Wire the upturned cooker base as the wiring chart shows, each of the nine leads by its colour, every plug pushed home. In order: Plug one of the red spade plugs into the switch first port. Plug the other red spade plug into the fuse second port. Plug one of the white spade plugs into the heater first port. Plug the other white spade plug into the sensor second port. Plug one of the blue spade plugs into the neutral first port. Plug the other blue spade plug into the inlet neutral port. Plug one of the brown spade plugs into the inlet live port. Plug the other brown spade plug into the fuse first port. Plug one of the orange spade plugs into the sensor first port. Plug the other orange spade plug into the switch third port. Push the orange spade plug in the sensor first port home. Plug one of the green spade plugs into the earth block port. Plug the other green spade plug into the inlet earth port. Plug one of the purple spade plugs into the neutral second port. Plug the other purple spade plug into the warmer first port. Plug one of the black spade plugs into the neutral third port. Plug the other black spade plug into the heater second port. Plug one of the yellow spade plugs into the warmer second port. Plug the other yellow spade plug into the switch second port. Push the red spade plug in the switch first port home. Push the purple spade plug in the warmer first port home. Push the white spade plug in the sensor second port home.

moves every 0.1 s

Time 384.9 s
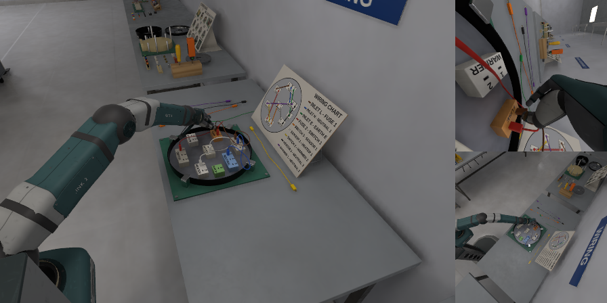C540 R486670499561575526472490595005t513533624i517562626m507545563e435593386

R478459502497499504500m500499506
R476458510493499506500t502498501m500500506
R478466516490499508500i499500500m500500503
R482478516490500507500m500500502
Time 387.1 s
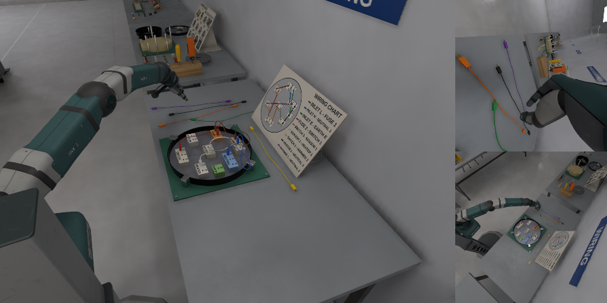C540 R454654532551584518466501594007t515531625i515562625m506544574e415591413

hold
R499500501
hold
hold
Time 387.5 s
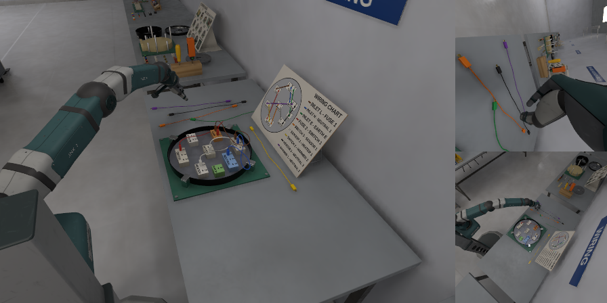C540 R454654531551584518466501594007t515531625i515562625m506544574e415591412

R491504498500499500500t500496500i500504500
R480510497500497500500
R466517494500496500500t500496500
R456521491500494500500
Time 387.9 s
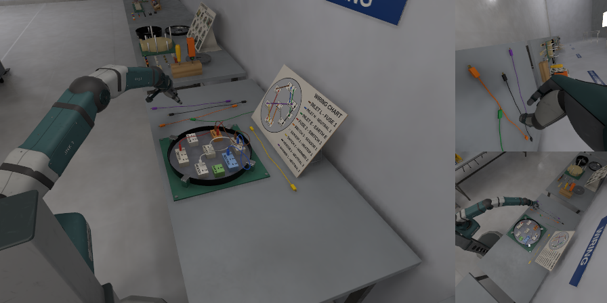C540 R444659530550584520462500593013t515527625i515566625m506544574e413587412

R450525489500493500500
R449526488500493500500
R453526488500494500500
R459527489500495501500
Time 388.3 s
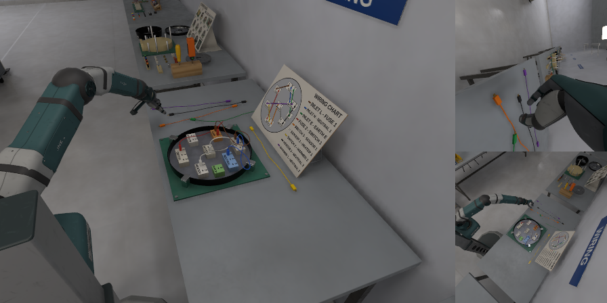C540 R425669525549584525454500589013t515527625i515566625m506544574e405581411

R473529493500497501500
R488530497
R498526500
R500519501
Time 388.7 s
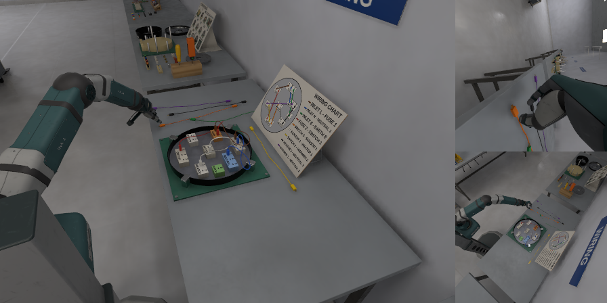C540 R420680524548584526452500588013t515527625i515566625m506544574e402585413

R500509501
hold
hold
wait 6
R503504502t501505499i500498499
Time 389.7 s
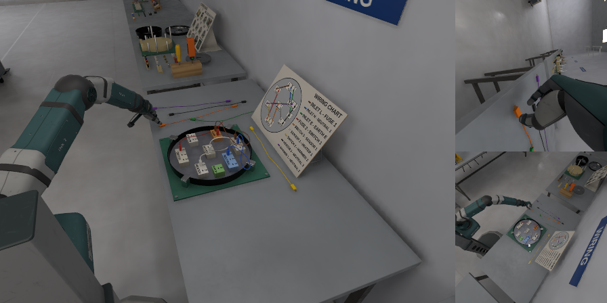C540 R420682524548584526452500588013t515527625i515566625m506544574e403587414

R506509503t501510498i501493498m500500498
R508514504500501500500t500505499i500498499m500499500
R507515503t501508498i501493499m500500498
R504513502t501512496i501489497m500500497
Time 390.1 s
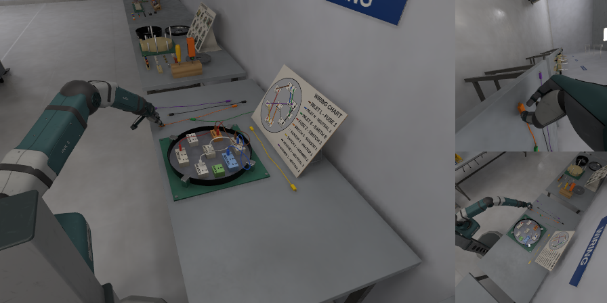C540 R423687525548584525453500588003t515534623i516561624m506543573e404592415

R501510500t501513496i502487496m500500497
R500506500t500492502i499506502m500500502
R500506500t500490503i499508503m500500502
Rt500489503i498509503m500500502
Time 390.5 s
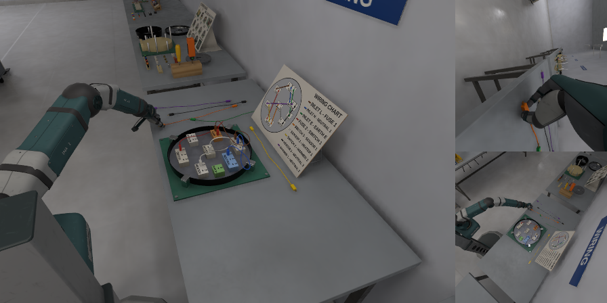C540 R423688526548584526453499588005t515532624i516561624m507543573e404594415

Rt501492502m500500502
Rt501504501i500498501
R500505500t501508500i501494500
R500505500499500500500t501510499i501493499
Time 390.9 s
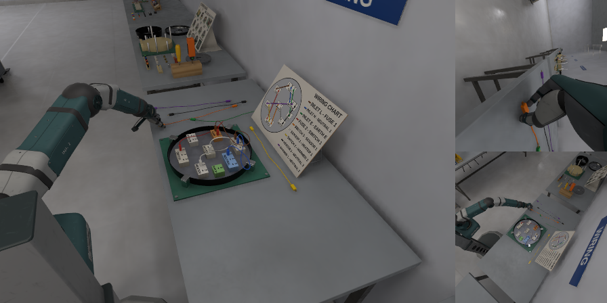C540 R423688526548584526453499588008t514530626i515562626m507543574e404594415

Rt501510499i501491499
Rt501507499i501491499
Rt501504499i501494498m500500499
Rt501508497i502490496m500500498
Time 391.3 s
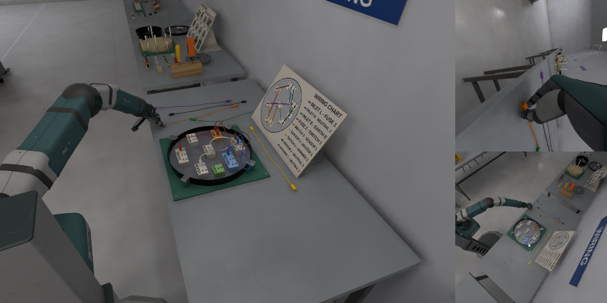C540 R423688526548584526453499588001t515536625i515560627m507543574e404594415

Rt502512495i503486494m500500497
Ri503485495m500500497
Rt501512496m500500497
Rm500500497
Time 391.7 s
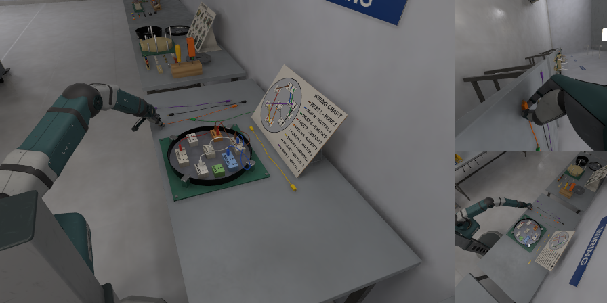C540 R423688526548584526453499588000t515537624i516560626m507544571e404594415

Rt501511497m500500497
Rm500500497
R501505498t501510497m500500497
R501503500496504505500t501508497i502488496m500500497
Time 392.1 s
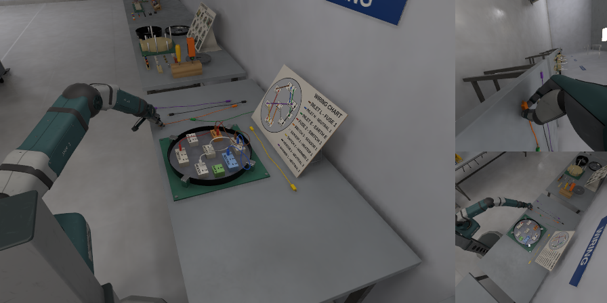C540 R423688526548584526453499588000t515537624i516560626m507544567e404594415

R501501502494509510500t501507498i501489497m500500497
R502501503492516517500t501506498i501490497m500500497
R503502502492523521500i501491497m500501498
R504502502493527523500t501506498i501493498m500501500
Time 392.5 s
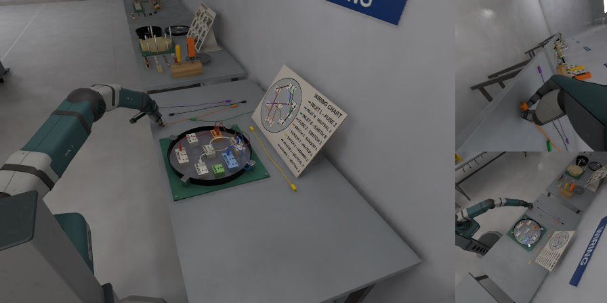C540 R423688527533594510473499596001t514535625i516559626m507544564e405599416

R504503501495528523500m500500502
R505503500498529523500
R505503499501530522500i501495499
R505504498503530522500t502506499m500500501
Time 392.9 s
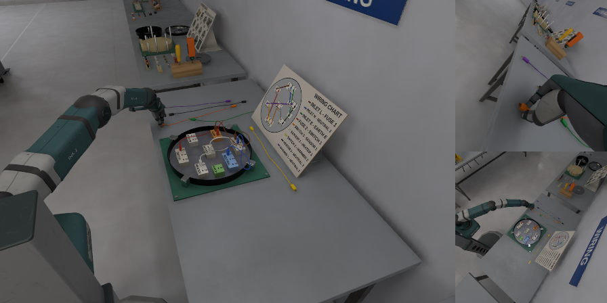C540 R423688527503600500513500599001t514535625i516558626m507544566e407603417

R504504497506530521500m500500501
R504504497508530521500m500500502
R504504497510529521500
R504505497513527521500
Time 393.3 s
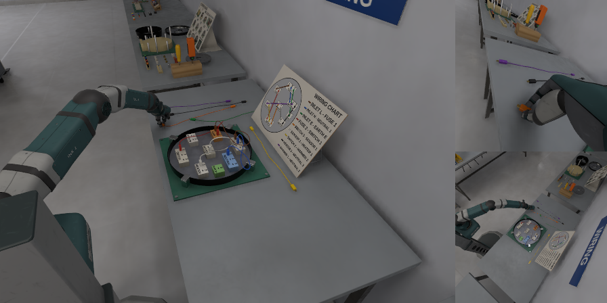C540 R424688527476596515553499585001t514535625i516559626m507544567e409598416

R503506496517526521500
R503508496520524521500
R503508497522521520500
R504509497525518520500
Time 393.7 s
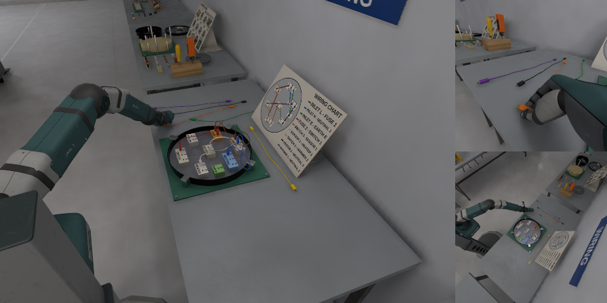C540 R425688527462578550578498562001t516535625i516559626m507544568e410593414

R504509497526516519500
R503508497523511515500
R502506497517507511500
R501504498509504506500t498506498
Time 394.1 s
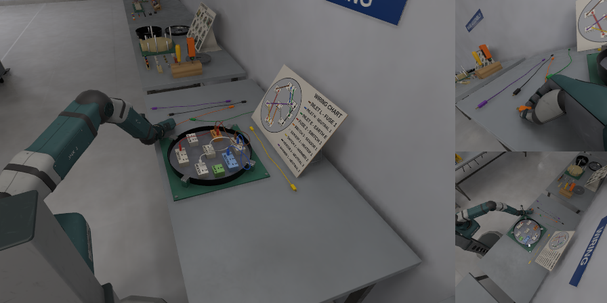C540 R425689527459549577588499548002t517535625i516559626m507544568e410599416

R501503499
hold
R500502500500500500500
Rt498508498i501493498
R500501500t498513496i501488496
